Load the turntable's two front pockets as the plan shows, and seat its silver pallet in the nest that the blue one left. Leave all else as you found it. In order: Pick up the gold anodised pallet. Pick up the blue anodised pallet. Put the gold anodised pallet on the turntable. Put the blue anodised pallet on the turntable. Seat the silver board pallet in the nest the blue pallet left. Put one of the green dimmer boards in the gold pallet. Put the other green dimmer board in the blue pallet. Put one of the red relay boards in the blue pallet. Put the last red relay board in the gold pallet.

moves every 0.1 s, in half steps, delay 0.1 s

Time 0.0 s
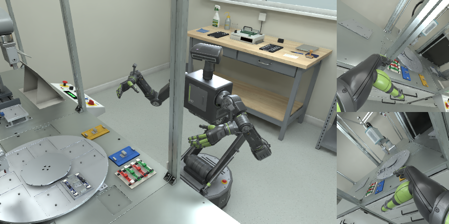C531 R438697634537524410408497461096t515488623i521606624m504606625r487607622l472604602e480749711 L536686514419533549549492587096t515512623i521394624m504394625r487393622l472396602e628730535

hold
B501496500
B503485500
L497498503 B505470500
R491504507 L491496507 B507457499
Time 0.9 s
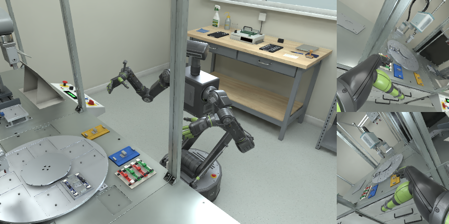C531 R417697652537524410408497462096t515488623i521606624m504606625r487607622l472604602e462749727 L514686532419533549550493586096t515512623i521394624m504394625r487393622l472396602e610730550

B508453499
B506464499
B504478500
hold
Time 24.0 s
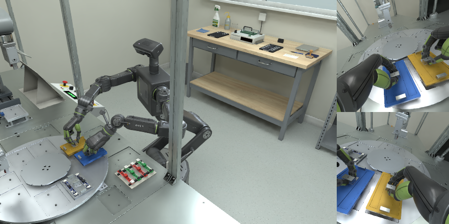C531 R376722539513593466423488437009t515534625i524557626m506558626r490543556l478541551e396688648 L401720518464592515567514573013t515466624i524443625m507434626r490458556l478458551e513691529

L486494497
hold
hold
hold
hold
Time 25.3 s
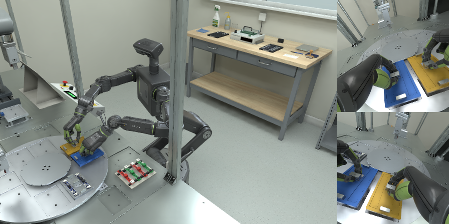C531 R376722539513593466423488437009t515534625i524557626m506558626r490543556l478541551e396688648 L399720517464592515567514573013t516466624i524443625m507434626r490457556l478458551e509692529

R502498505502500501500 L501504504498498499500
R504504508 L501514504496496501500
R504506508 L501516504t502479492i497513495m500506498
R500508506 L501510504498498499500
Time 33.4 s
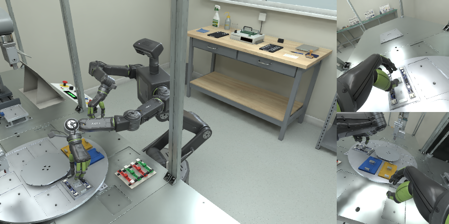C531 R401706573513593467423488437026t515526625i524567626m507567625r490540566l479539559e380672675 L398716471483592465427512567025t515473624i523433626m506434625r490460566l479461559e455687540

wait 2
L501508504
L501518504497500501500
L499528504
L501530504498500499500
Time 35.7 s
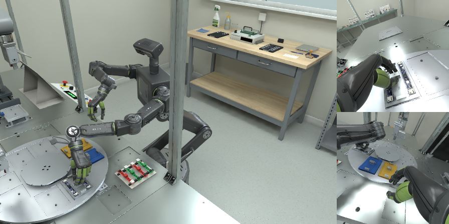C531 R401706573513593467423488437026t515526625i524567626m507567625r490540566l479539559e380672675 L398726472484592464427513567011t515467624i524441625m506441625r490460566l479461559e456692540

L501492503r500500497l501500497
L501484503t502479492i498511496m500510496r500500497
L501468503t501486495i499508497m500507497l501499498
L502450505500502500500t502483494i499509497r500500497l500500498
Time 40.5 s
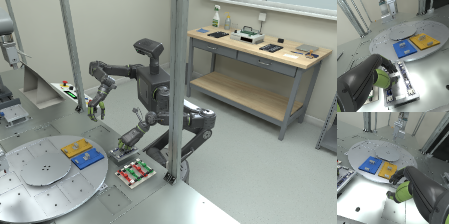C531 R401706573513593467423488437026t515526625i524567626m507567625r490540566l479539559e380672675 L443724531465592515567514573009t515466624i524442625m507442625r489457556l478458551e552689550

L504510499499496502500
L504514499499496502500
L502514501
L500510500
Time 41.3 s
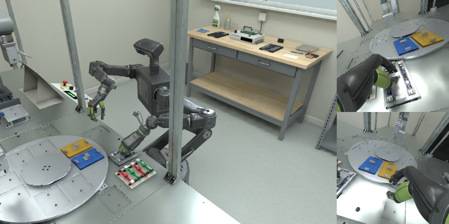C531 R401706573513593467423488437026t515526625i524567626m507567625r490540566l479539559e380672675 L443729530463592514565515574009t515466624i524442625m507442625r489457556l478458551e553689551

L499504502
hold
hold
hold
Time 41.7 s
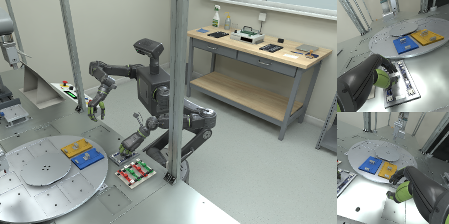C531 R401706573513593467423488437026t515526625i524567626m507567625r490540566l479539559e380672675 L443731530463592514565514574009t515466624i524442625m507442625r489457556l478458551e553689551

L501498503
L501502503
hold
hold
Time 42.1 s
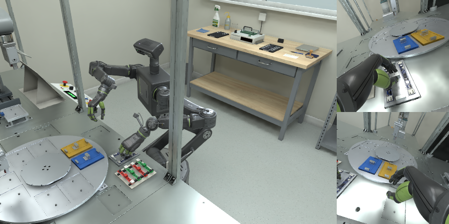C531 R401706573513593467423488437026t515526625i524567626m507567625r490540566l479539559e380672675 L443732530463592514565515574009t515465624i524442625m507441625r489457556l478458551e553689551

hold
Rt500499500i500502500m500499500
Rt500491502i499511502m499491494
Rt500478502i497524502m498481478
Rt501470500i494529499m499480463
Rt501471497i495526496m502489462
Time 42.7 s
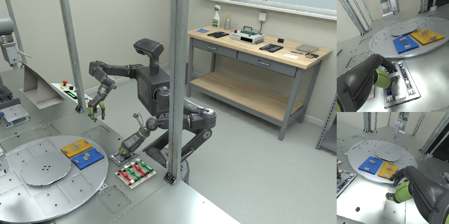C531 R401706573513593467423488437037t515517626i523580628m504556616r490540566l479539559e380672675 L443732530463592514565515574009t515465624i524442625m507441625r489457556l478458551e553689551

Ri494515496m501496473
Rm500499489
Rm500499495
hold
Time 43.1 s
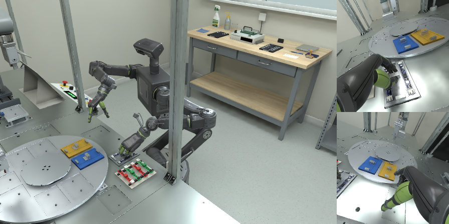C531 R401706573513593467423488437071t516489623i516605624m506544576r490540566l479539559e380672675 L443732530463592514565515574009t515465624i524442625m507441625r489457556l478458551e553689551

Rt499516501i500489501 L499498502t502489497i499505499m499506498
Ri500489502 L499496502t500501500i500501500m500501500
Rt500514501i500487501 L501494503t500502500i500498500m500498500
Rt500512500i500487500 L499494502t500504500i500496500m500496500
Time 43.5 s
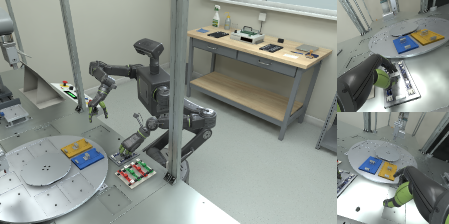C531 R401706573512593467423488437052t515503624i515595625m506544574r490540566l479539559e380672675 L443732530463592514565515574011t515467624i524441626m506440626r489457556l478458551e553689551

Rt500513500i500489500 L499492502t500506499i500492499m500493499r500501502l500501501
Rt500512500i500489500 L499490502t500505500r501503503l501503503
Rt500510500i500488500 L501486503i500496500r500501505l501502505
Rt500509500i500488500 L501476503r500501503
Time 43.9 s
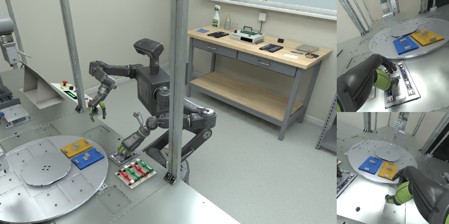C531 R401706573512593467423488437030t515516625i515580626m506544574r490540566l479539559e380672675 L443730530463592514565515574024t515472624i524433625m507434625r490459558l478461553e553689551

Rt500502499i500496499 L505462504r500499505
Rt501513497i502486497m500500498r500500498l500500498 L510446508499500497500r500501505l500500502
Rt500502499i500496499m500500499r499500500l500501500 L526442516499500491500m500500501e511508510
Rt501512498i501487498m500500498r500500498l500500499e501502498 L549448524500498487500r500500502l500500502e522506523
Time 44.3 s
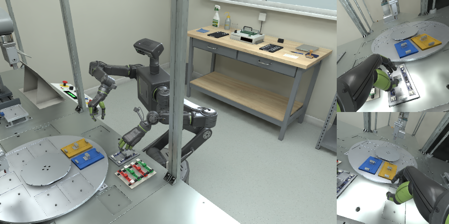C531 R401706573512593467423488437013t515527623i516566624m506544573r490540565l479539558e380672675 L445722531464592514565514574025t515473624i524433625m507433625r490459564l478461557e554689552

Rt500495501i499505501m500500501r500500501l500500501 L570452529500498483500r500500501e533502539
Rt500506499i500494499m500500499r500500499l500500499 L587456531499498478500l501500502e540502548
Rt499494502i499507502m500500502r500500501l500500501e501500498 L597458526499498478500e541502553
L604466518500496477500e539504557
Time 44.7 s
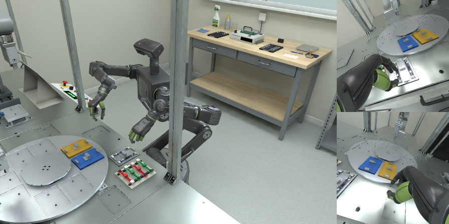C531 R401706573512593467423488437009t516530623i516563624m506544573r490540565l479539558e380672675 L462712537476596512565506576025t515473624i524433625m507433626r490460566l479461559e561690559

L605474508501496475500
Rt500498500 L605484497501498475500
L609492486500498477500
L608500477500498477500
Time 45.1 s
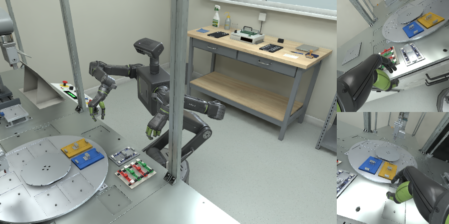C531 R402706573512593467423488437017t515525624i515569626m506544574r490540566l478539559e380672675 L485708537493599511563496578025t515473624i524433625m507433626r490460566l479461559e569690572

L607506468499498478500e515522541
L601514462499498478500e508536524
L595522455499496480500e505526521
L592526452499496480500e505510521
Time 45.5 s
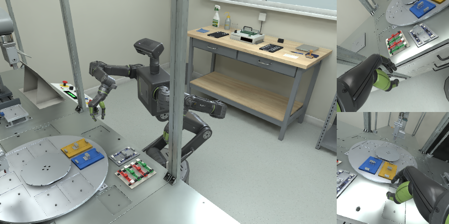C531 R402706573512593467423488437017t515524624i515569626m506544574r490540566l478539559e380672675 L509710530507599511560487579025t515473624i524433625m507433626r490460566l479461559e573695582

L582524455500498483500
L569522461499498485500
L551518470498498489500
L533512478498500493500
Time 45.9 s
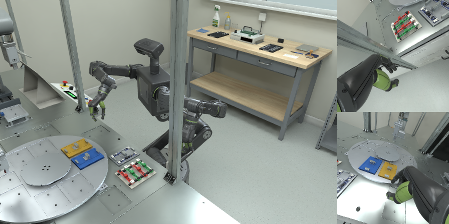C531 R402706573512593467423488437017t515524624i515569626m506544574r490540566l478539559e380672675 L526715521518598511557480580025t515473624i524433625m507433626r490460566l479461559e574696586

L517504487499500496500
L506500496
hold
hold
hold
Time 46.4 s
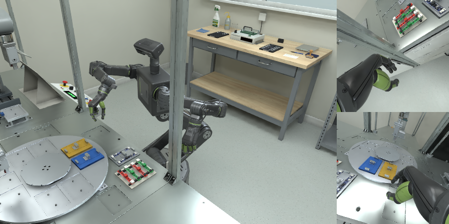C531 R402706573512593467423488437017t515524624i515569626m506544574r490540566l478539559e380672675 L530717518520597511556479580025t515473624i524433625m507433626r490460566l479461559e574696587

hold
hold
R496502501 L496498501
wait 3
B500502502
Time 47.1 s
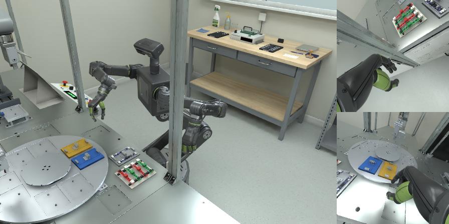C531 R401707573512593467423488437017t515524624i515569626m506544574r490540566l478539559e380673675 L529717518520597511556479580025t515473624i524433625m507433626r490460566l479461559e574696586

B499510508
B497522518
R502500494 B495534528
B494543536
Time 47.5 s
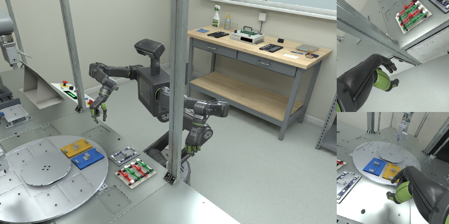C531 R407706566514593467426488434017t515524624i515569626m506544574r490540566l478539559e382673668 L537716516520597511553479582025t515473624i524433625m507433626r490460566l479461559e578696585

B493550542
B492552544
B492554545
B492551543
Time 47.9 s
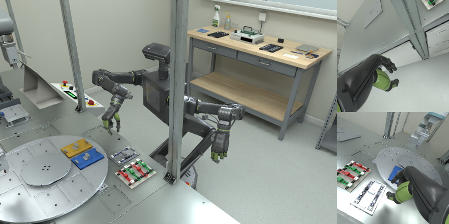C531 R433707539518594469434488426017t515524624i515569626m506544574r490540566l478539559e393673640 L568717505518597514543479588025t515473624i524433625m507433626r490460566l479461559e598696580

B493545538
B495535530
B497525522
B498513511
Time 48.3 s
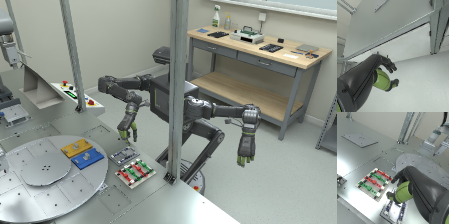C531 R457707519520594471443488419017t515524624i515569626m506544574r490540566l478539559e407673614 L595717500516597516533479592025t515473624i524433625m507433626r490460566l479461559e618696578

hold
hold
hold
hold
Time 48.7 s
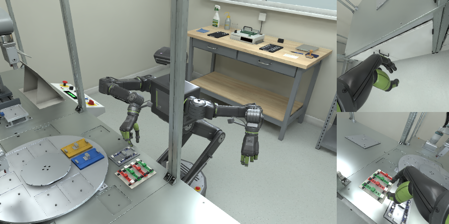C531 R458706518521593471443488419017t515524624i515569626m506544574r490540566l478539559e410673610 L597716501517597516532479592025t515473624i524433625m507433626r490460566l479461559e622696578

hold
hold
hold
hold
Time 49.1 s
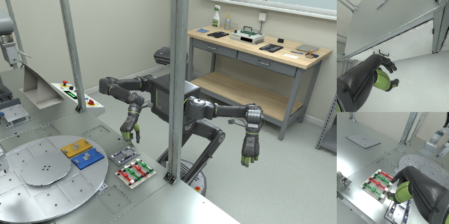C531 R459707518521594471443488418017t515524624i515569626m506544574r490540566l478539559e410673610 L597717500516597516532479592025t515473624i524433625m507433626r490460566l479461559e622696578

R498500499
R503500499501500498500
R507500498500500494500
R511500500500500489500e503496499
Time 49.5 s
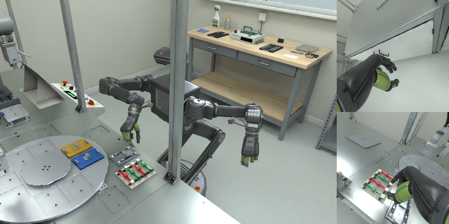C531 R460707518522593472443488418017t515524624i515569626m506544574r490540566l478539559e411673609 L597717500516597516532479592025t515473624i524433625m507433626r490460566l479461559e622696578

R517502500500500483500e502492501
R522500497499500478500e502492501
R529500497500502477500e506494496
R533500497501502473500e506492496
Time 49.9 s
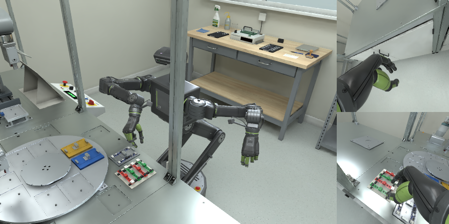C531 R465707517534590471442495418017t515524624i515569626m506544574r490540566l478539559e411672609 L597717500516597516532479592025t515473624i524433625m507433626r490460566l479461559e622696578

R539498497501502467500e506492496
R542494496502504460500e505490498
R544492497503506456500e508490496
R546488497505508451500e507488498
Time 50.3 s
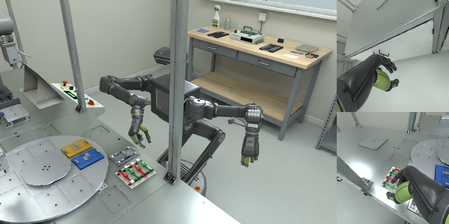C531 R475706516555578471441511420017t515524624i515569626m506544574r490540566l478539559e412670609 L597717500516597516532479592025t515473624i524433625m507433626r490460566l479461559e622695578

R548484496506508447500e508488496
R547476493508510443500e508488496
R543472492509514439500e510486495
R539466491511516434500e510486497
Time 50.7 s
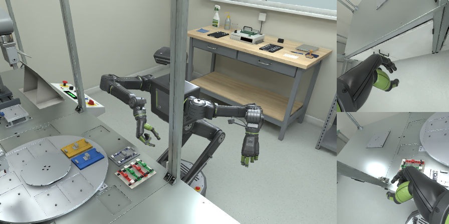C531 R486702515579552469446538425017t515524624i515569626m506544574r490540566l478539559e413667609 L597717500516597516532479592025t515473624i524433625m507433626r490460566l479461559e622696578

R534460489512518430500e510484497
R527452484514520426500e510484497
R518446479515522423500e512484496
R507444475518524419500e512484496
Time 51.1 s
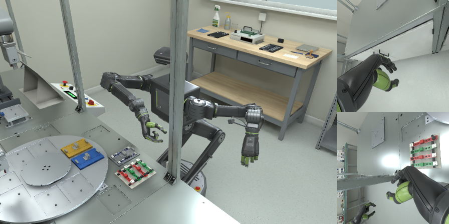C531 R495691511591509459465569437017t515524624i515569626m506544574r490540566l478539559e415664609 L597717500516597516532479592025t515473624i524433625m507433626r490460566l479461559e622696578

R493438472520526416500e511484498
R491442478523524413500e510486497
R493456489529522408500e508494496
R489468494534522404500e506496496
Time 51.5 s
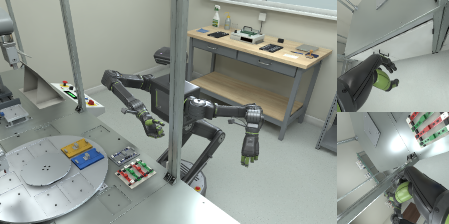C531 R494677506572463441506588453017t515524624i515569626m506544574r490540566l478539559e417660608 L597717500516597516532479592025t515473624i524433625m507433626r490460566l479461559e622696578

R477478492537522403500e506498496
R464486487538526401500e506498496
R452500487538530401500e506500494
R445504487534534406500e506498496 L498498499
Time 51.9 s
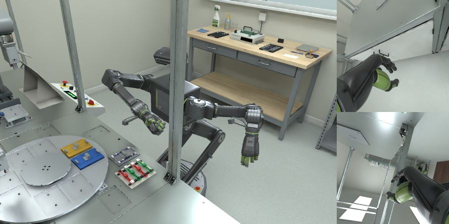C531 R487672503524446419560573469017t515524624i515569626m506544574r490540566l478539559e418659608 L597717500516597516532479592025t515473624i524433625m507433626r490460566l479461559e622696578

R446492489525536418500e508496494
R453482494518536432500e508494494
R453486500517538440500e510490495
R453502507520538444500e510490495
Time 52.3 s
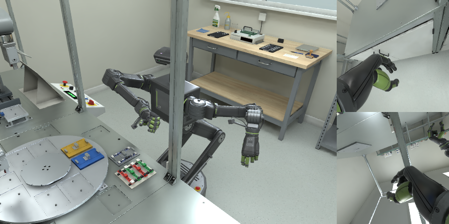C531 R475670500473462412584536459017t515524624i515569626m506544574r490540566l478539559e419659608 L597717500516597516532479592025t515473624i524433625m507433626r490460566l479461559e622696578

R453516513524540445500e510492495
R432514507523550453500e513494492
R396506501522566461500e517494489
R378504507524574468500e520494486
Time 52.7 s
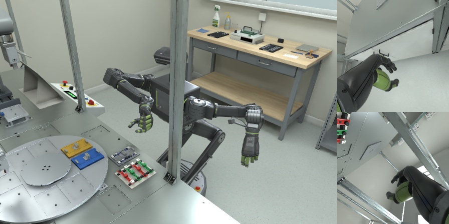C531 R460674502435492425574513434017t515524624i515569626m506544574r490540566l478539559e420657607 L597717500516597516532479592025t515473624i524433625m507433626r490460566l479461559e622696578

R386514527532576471500e520494486
R405528547539570469500
R418546558526564456500e510492497
R423560561505566444500e497490509
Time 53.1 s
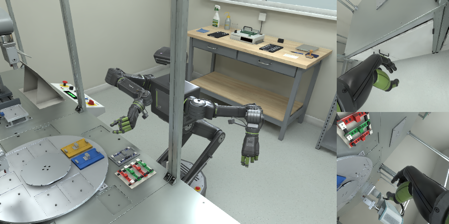C531 R436679511408524471534518408017t515524624i515569626m506544574r490540566l478539559e423656605 L597717500516597516532479592025t515473624i524433625m507433626r490460566l479461559e622696578

R424562564489570441500e492488516
R430558564484574445500e489488517
R438552565482576451500e490490516
R445544565481576457500e492490516
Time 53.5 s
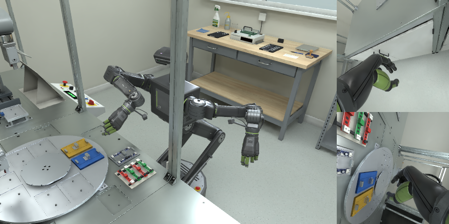C531 R422694526422561512488504401017t515524624i515569626m506544574r490540566l478539559e421654608 L597717500516597516532479592025t515473624i524433625m507433626r490460566l479461559e622696578

R451540565480576461500e491490518
R457532565480576467500e491490518
R462526563480576474500e492490516
R465524562480576478500e493492514
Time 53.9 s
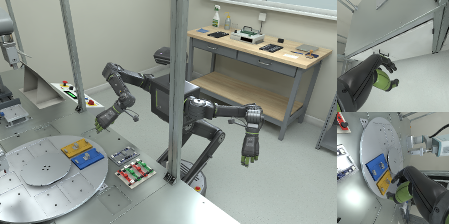C531 R413703541456583535438500422017t515524624i515569626m506544574r490540566l478539559e419651613 L597717500516597516532479592025t515473624i524433625m507433626r490460566l479461559e622696578

R469518557483574483500e495492515
R472514556484572486500e495492513
R475512553486570491500e495492515
R477510551487568493500e493494513
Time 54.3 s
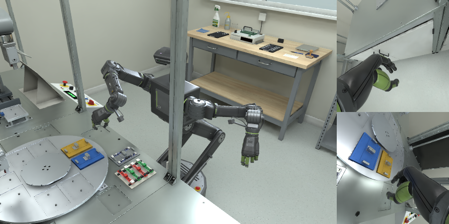C531 R408707554488592538406501466017t515524624i515569626m506544574r490540566l478539559e417649617 L597717500516597516532479592025t515473624i524433625m507433626r490460566l479461559e622696578

R481506548489564496500e493496513
R481504546491560497500e495494513
R483502543494556500500e496496511
R486500540495552502500e497496509
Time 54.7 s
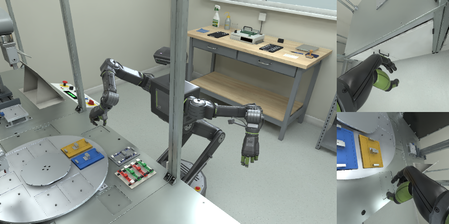C531 R405709564507595530401503512017t515524624i515569626m506544574r490540566l478539559e415648621 L597717500516597516532479592025t515473624i524433625m507433626r490460566l479461559e622696578

R489500536495548502500e497496509
R488500534497544501500e497496509
R489498532499542502500e497496508
R491498526499536504500
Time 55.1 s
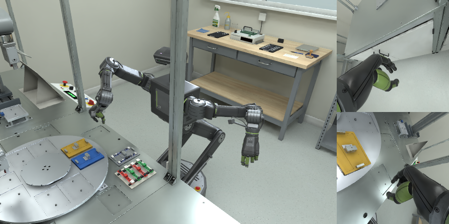C531 R403709571515596523411503545017t515524624i515569626m506544574r490540566l478539559e414647624 L597717500516597516532479592025t515473624i524433625m507433626r490460566l479461559e622696578

R493498525499532504500
R494498523501528503500
R495498519501524503500
R495498513501518503500
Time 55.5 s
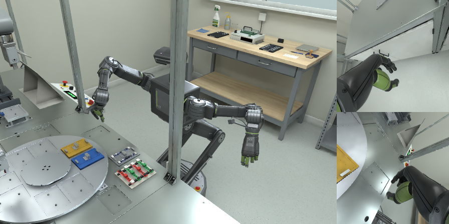C531 R402708576517597518424501565017t515524624i515569626m506544574r490540566l478539559e413647626 L597717500516597516532479592025t515473624i524433625m507433626r490460566l479461559e622696578

R496498511501514503500
R497498509499510502500
R498498506500506500500
hold
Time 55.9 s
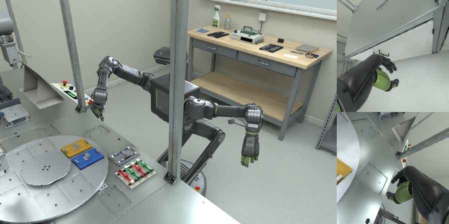C531 R402708578517597516430500572017t515524624i515569626m506544574r490540566l478539559e412647627 L597717500516597516532479592025t515473624i524433625m507433626r490460566l479461559e622696578

hold
hold
B501505504
B502515513
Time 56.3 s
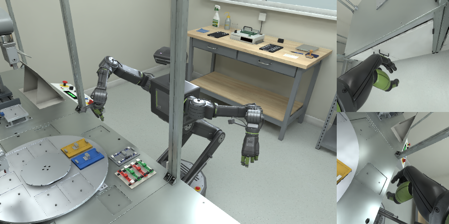C531 R402708578517597517431500572017t515524624i515569626m506544574r490540566l478539559e412647627 L597717500516597516532479592025t515473624i524433625m507433626r490460566l479461559e622696578

B504528524
R503500492 B505540533
B506548539
B506553544
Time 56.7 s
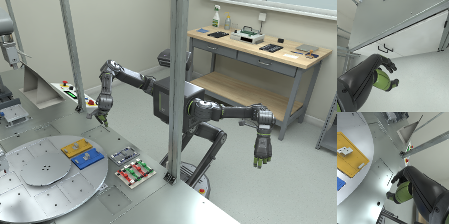C531 R413708559516597518425500567017t515524624i515569626m506544574r490540566l478539559e418647611 L614717496515597517525479595025t515473624i524433625m507433626r490460566l479461559e630696576

B506555546
B506554546
B506549542
B506542535
